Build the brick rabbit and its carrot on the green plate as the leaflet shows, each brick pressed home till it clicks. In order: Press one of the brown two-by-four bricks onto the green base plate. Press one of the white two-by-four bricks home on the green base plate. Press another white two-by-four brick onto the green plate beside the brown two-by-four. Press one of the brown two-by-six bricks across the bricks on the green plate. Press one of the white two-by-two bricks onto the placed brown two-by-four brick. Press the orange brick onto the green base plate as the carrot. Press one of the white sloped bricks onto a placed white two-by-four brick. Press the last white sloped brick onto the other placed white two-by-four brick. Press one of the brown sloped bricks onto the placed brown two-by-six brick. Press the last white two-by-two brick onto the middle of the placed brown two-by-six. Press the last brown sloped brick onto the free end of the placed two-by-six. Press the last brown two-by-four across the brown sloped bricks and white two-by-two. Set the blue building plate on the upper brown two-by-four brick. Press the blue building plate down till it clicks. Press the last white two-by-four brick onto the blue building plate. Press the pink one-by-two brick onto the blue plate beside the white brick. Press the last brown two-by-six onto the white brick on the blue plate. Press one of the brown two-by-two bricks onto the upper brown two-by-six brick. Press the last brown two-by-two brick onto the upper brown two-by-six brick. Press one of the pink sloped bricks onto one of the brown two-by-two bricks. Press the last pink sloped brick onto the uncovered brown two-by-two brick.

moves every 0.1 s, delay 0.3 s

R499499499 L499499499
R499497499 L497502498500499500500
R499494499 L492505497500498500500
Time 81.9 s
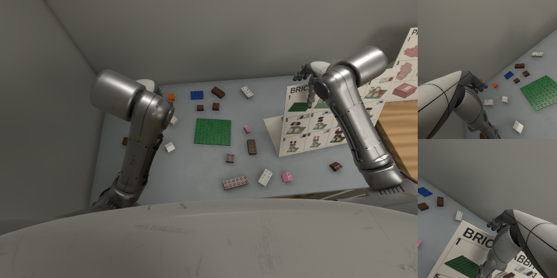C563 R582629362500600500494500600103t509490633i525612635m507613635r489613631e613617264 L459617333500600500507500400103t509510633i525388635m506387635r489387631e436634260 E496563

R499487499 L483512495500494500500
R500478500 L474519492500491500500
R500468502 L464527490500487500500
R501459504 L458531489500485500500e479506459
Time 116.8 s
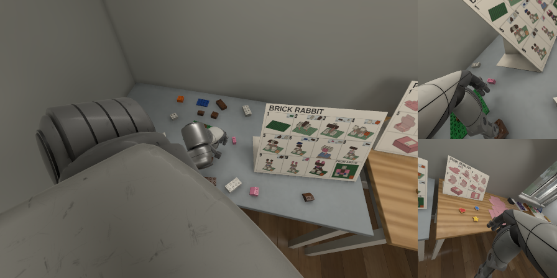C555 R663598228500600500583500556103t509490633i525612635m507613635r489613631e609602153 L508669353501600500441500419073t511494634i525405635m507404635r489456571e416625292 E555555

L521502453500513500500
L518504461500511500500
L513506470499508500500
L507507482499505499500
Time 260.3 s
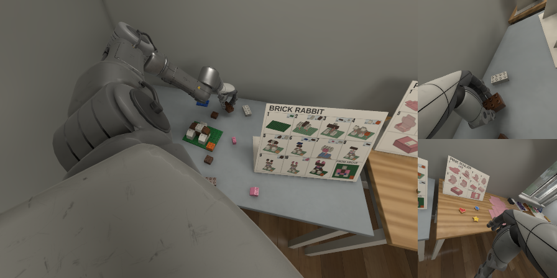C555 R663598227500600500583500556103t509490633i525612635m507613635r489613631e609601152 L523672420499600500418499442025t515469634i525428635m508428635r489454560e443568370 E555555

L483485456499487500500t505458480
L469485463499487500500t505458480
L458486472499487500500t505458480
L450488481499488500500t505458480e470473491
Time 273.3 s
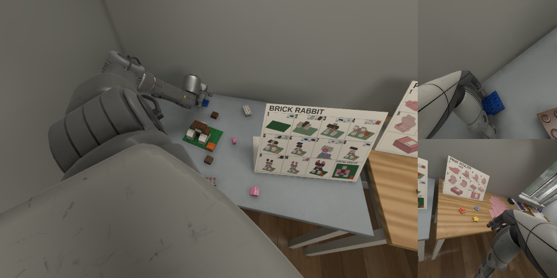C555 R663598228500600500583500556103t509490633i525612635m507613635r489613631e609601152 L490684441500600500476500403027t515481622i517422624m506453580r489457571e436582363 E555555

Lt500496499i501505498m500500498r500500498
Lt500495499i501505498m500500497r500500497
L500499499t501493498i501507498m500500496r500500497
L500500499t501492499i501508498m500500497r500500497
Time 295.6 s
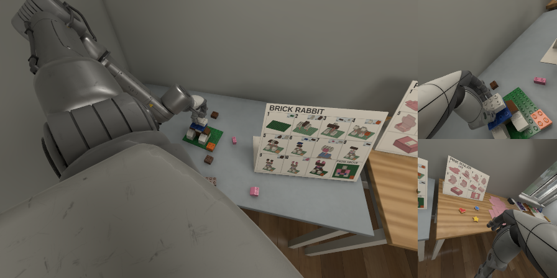C555 R663598228500600500583500556103t509490633i525612635m507613635r489613631e610601152 L488656386500600500457500410025t515470634i526429635m508429635r489454560e412546358 E555555

Lt506457480
Lt507457480
Lt507457480
L499500498500499499500t507457480
L498502498500498499500t507457480
L498503498500498499500t507457480
L498503499t507457480
Lt507457480
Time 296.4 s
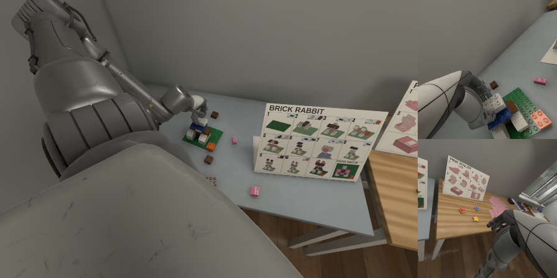C555 R663598228500600500583500556103t509490633i525612635m507613635r489613631e610601152 L488656386501600500458500409025t515470634i526429635m508429635r489454560e412546358 E555555

L499500500t507457480
L500499500t507457480i497522492
L502499499t507457480
L501499497t507457480
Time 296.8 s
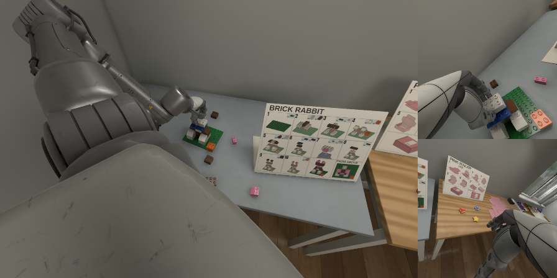C555 R663598228500600500583500556103t509490633i525612635m507613635r489613631e610601152 L488657386501600500459501409025t515470634i526429635m508429635r489454560e412548357 E555555

L499500496t507457480
L497499497t507457480
L497499500t507457480
L498501501t507457480
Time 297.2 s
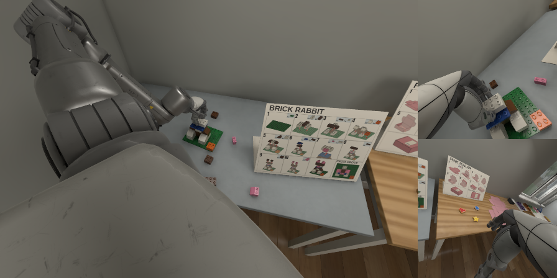C555 R663598228500600500583500556103t509490633i525612635m507613635r489613631e610601152 L488657386501600500459501409025t515470634i527430635m508429635r489454560e412548357 E555555

L500504500t507457480
L501506499t507457480
L501509499
L500512499
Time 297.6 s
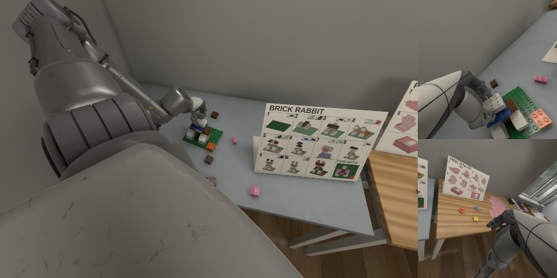C555 R663598228500600500583500556103t509490633i525612635m507613635r489613631e610601153 L488658386501600501459501409025t515470634i527430635m508429635r489454560e412548358 E555555

L500514499t505457480
L500515499t505457480
Lt505457480i496521492m498521491
L499512498t506456480m498520492
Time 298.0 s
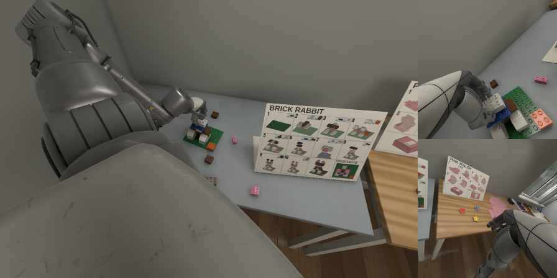C555 R664598228500600500583500556103t509490633i525612635m507613635r489613631e610601154 L488658388501600501459502409024t515471634i527431635m508430634r489454560e412550359 E555555

L499509498t506456480
L499506498t506456480
L499504498t506456480
L499503498t506456480
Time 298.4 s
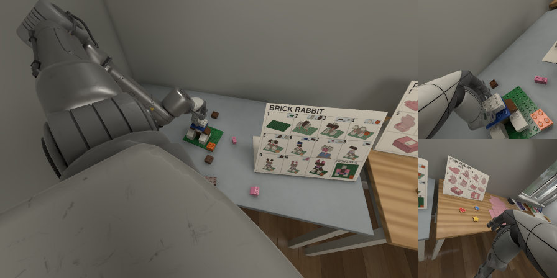C555 R664598228500600500583500556103t509490633i525612635m507613635r489613631e610601154 L488658387501600501458501409025t515472634i526431634m507431633r489454560e412550358 E555555

L499503498t506456480
Lt506456480
L499503498t506456480
Lt506456480
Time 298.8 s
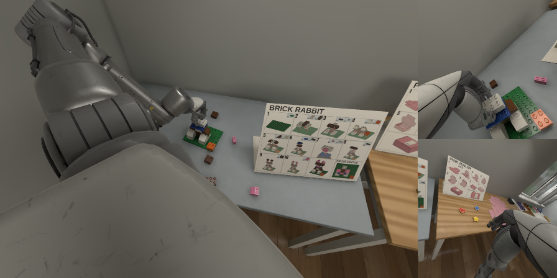C555 R664598228500600500583500556103t509490633i525612635m507613635r489613631e610601153 L488658387501600501458501409025t515472634i526431634m507430634r489454560e412549358 E555555

L499502498t506456480
L499500498t506456480
L499499498t505456480
L500497499t505456480
L500495499500499500500t505456480m499521491
Lt505456480
L500497499500499500500t505456480
Lt506456480
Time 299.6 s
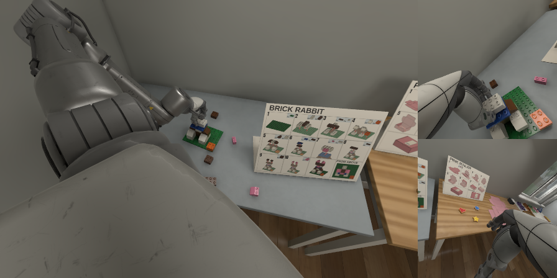C555 R663598228500600500583500556103t509490633i525612635m507613635r489613631e610601152 L488658386501600500459501409025t515472634i526431635m507430634r489454560e411548357 E555555

Lt506456480
Lt506456480
Lt506456480m498521490
Lt506456480
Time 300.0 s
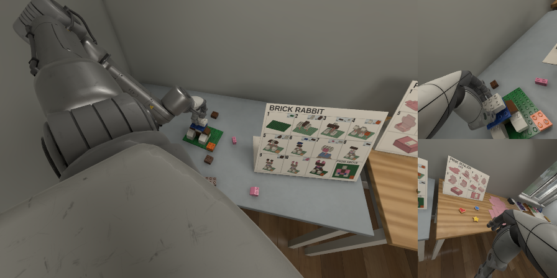C555 R663598228500600500583500556103t509490633i525612635m507613635r489613631e610601152 L488657386501600500460501408025t515472634i526431635m508430634r489454560e412548357 E555555

Lt506456480
Lt506456480
Lt506456480
L500500499t506456480
L500501499502500501500t506456480
L499502499t506456480
L499502499t506456480
Lt506456480
L499500500t506456480
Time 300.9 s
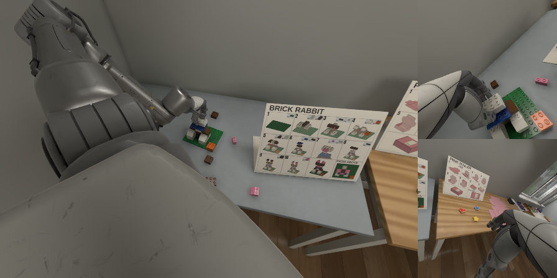C555 R663598228500600500583500556103t509490633i525612635m507613635r489613631e610601152 L488657386500600502460502408025t515472634i526431635m508430634r489454560e412549357 E555555

L500500500t506456480e503500502
L502500499t506456480
L502499497t506456480
L499499496t506456480
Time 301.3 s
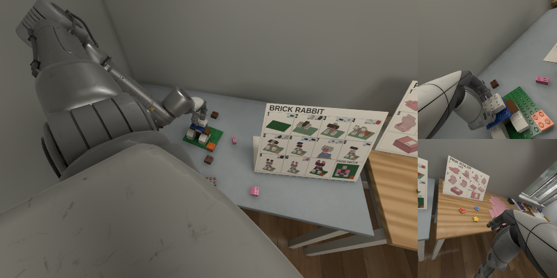C555 R663598228500600500583500556103t509490633i525612635m507613635r489613631e610601152 L488658387500600502460502408025t515472634i526431635m508430634r489454560e412550357 E555555

L497499497t506456480
L496500500t506456480
L498501501t506456480
L500504500t506456480
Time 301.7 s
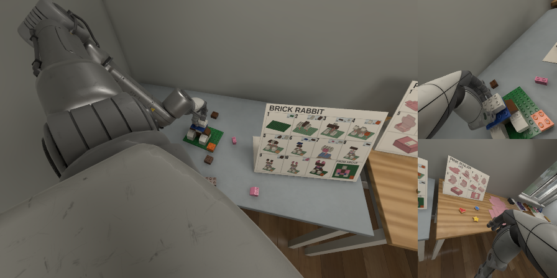C555 R663598228500600500583500556103t509490633i525612635m507613635r489613631e609601152 L488658386500600502460502408025t515472634i526431635m508430634r489454560e412550358 E555555

L501506499t506456480
L501509499t506456480
L500511499t506456480
L500513499t506456480m498520492
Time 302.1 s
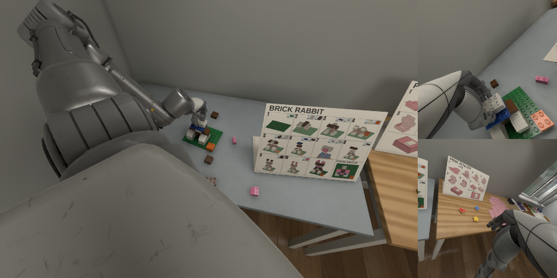C555 R663598228500600500583500556103t509490633i525612635m507613635r489613631e610601153 L488659387500600502460502408025t515472634i526431635m507430634r489454560e412550358 E555555

L500514499t506456480
Lt506456480
L499512500t506456480
L499510500t506456480
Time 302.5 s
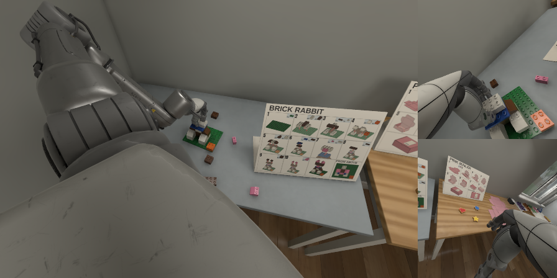C555 R664598228500600500583500556103t509490633i525612635m507613635r489613631e610602154 L489659388499600503459502409025t515472634i526431634m506431634r489454560e412552359 E555555

L499507499t506456480
L499504499t506456480
L500503499t506456480
L500502499t506456480
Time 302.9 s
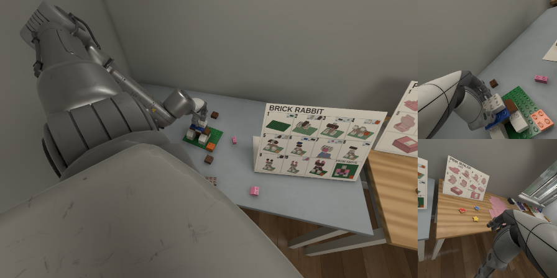C555 R664598228500600500583500556103t509490633i525612635m507613635r489613631e610602154 L489659387499600502459502409025t515472634i526431634m506431634r489454560e412551359 E555555

Lt506456480
Lt506456480m500520491
Lt506456480
Lt502476493i498511497m499511496
L500502499t500501500i500501500m499500500
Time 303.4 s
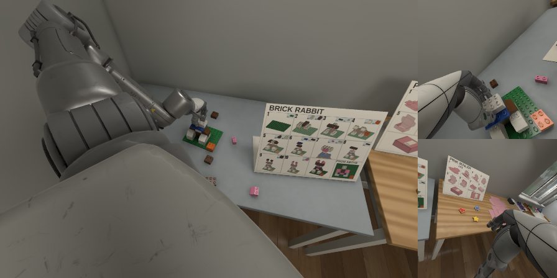C555 R664598228500600500583500556103t509490633i525612635m507613635r489613631e610601153 L488659387500600502460502409025t515472634i526431635m507431634r489454560e412551358 E555555

L500501499i500499500m499500500
L499501499m500499500
L499500499t500499500i500499500
L499499499t500500499i500499500m500499500
L499497499t499504500i500495500m499495500r500500501
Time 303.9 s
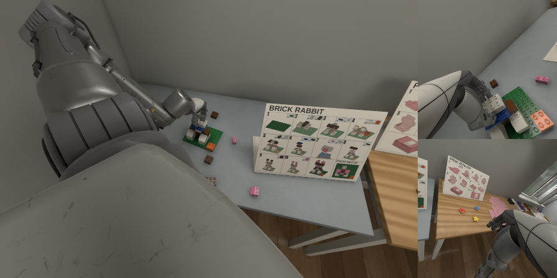C555 R663598228500600500583500556103t509490633i525612635m507613635r489613631e610601152 L488659387500600502460502408029t514475634i526430635m506429634r489454560e412551358 E555555

L500495499t499506500i500492500m500491500r500502505
L500491499t499504500r500503507
L500487499t500501500m501497500r500502507
L500486499m501500501r500501505
L500489499r500500504
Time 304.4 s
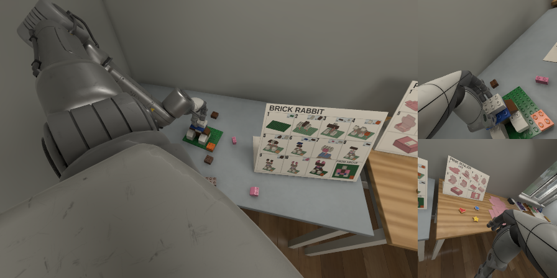C555 R663598228500600500583500556103t509490633i525612635m507613635r489613631e610601152 L488658386500600502460502408038t514478634i526424635m506423634r489454562e412550357 E555555

L499493499t500499500
hold
hold
hold
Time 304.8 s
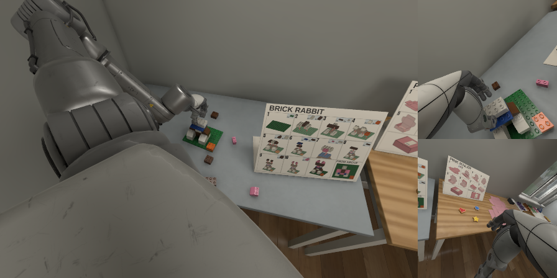C555 R663598228500600500583500556103t509490633i525612635m507613635r489613631e610601152 L488654386500600502460502408042t514479634i526421635m507420635r489457570e412545358 E555555

Lt500498501i500502501m500504500
L499499498t501496501i500504501m500505500
L499499497t501496500i500505500m500505500
Lt501495500i500507500m500505500
L499499498t501495500i500506500m500505500
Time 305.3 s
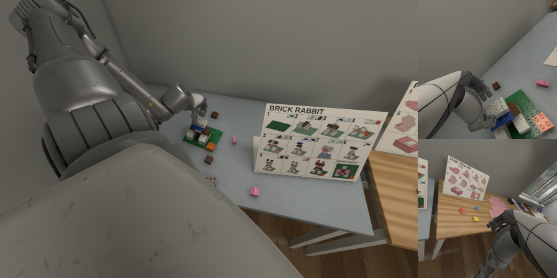C555 R663598228500600500583500556103t509490633i525612635m507613635r489613631e610601152 L488653386500600502460502408037t514477634i526423636m507424635r489456571e412544358 E555555

L499499498i500506500m500505500
L499499497499500500500t501496500i500507500m500505500
Lt501496500i500506500m500505500
L499499497t501495500i499507500m500505500
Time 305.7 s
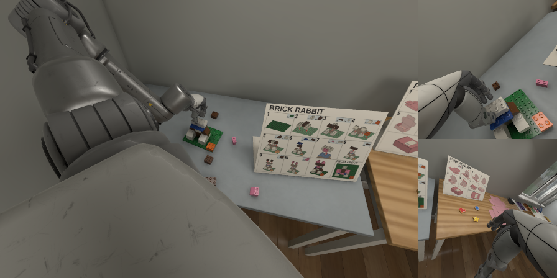C555 R663598228500600500583500556103t509490633i525612635m507613635r489613631e610601152 L488653386500600502460502408024t515471634i526430636m507430635r489456571e412544358 E555555

Lt501495500m500506500
L499499498t501495500m500505500
L499499498t501495500
Lt501495500
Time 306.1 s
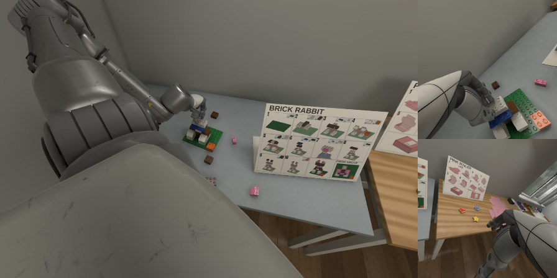C555 R663598228500600500583500556103t509490633i525612635m507613635r489613631e610601152 L488653385500600501460501408013t516466634i526438636m507436636r489456571e412544358 E555555

L499500497t500495499i500503499m500503499
L498500497499500500500t500499500i500500499m500500499
Lm500499500
L499499498
